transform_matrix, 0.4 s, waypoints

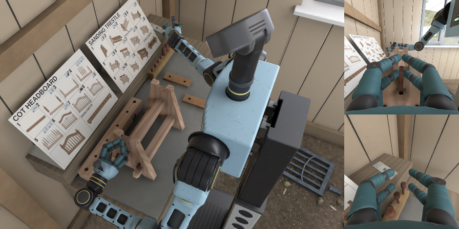R 567 -662 187, 47 -80 -37, -87 -50 0, 28, tips 19 -22 131, 19 22 131, -19 22 131, -19 -23 131. L 400 146 270, -3 -99 16, -100 3 0, 0, tips 19 8 131, 19 -8 131, -19 -11 128, -19 10 128. Base. Camera -14 578 1201, 26 -55 -80, -91 -42 0
right matrix: 0.183 -0.865 0.466 0.567 -0.326 -0.501 -0.802 -0.662 0.927 -0.005 -0.374 0.187; gripper: 0.028; thumb: 0.019 -0.022 0.131; index: 0.019 0.022 0.131; middle: -0.019 0.022 0.131; ring: -0.019 -0.023 0.131
left matrix: 0.010 -0.999 -0.034 0.400 0.163 0.035 -0.986 0.146 0.987 0.005 0.164 0.270; gripper: 0.000; thumb: 0.019 0.008 0.131; index: 0.019 -0.008 0.131; middle: -0.019 -0.011 0.128; ring: -0.019 0.010 0.128
base: 0.000 0.000 0.000

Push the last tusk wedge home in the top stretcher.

right matrix: 0.183 -0.869 0.459 0.578 -0.326 -0.494 -0.806 -0.688 0.928 -0.002 -0.374 0.152; middle: -0.019 0.023 0.131
left matrix: -0.001 -1.000 -0.028 0.400 0.286 0.026 -0.958 0.150 0.958 -0.009 0.286 0.270; middle: -0.019 0.004 0.120; ring: -0.019 -0.005 0.120
